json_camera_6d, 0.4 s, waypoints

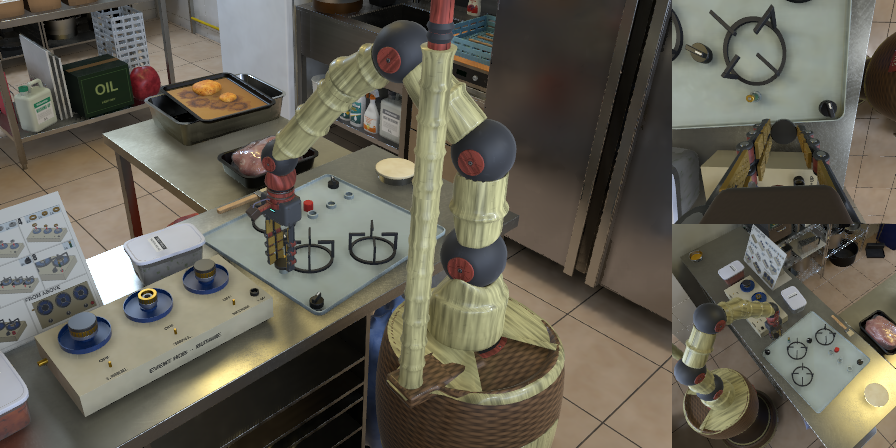R -129 84 1672, -2 84 55, 71 40 -58, 41. Camera 1960, 1 -84 -54
{"arm": {"position": [-0.129, 0.084, 1.672], "rotation": [0.705, -0.379, 0.599, 0.709, 0.396, -0.584], "gripper": 0.041}}

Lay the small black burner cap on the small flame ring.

{"arm": {"position": [-0.219, 0.055, 1.606], "rotation": [0.237, -0.527, 0.816, 0.971, 0.138, -0.193], "gripper": 0.033}}
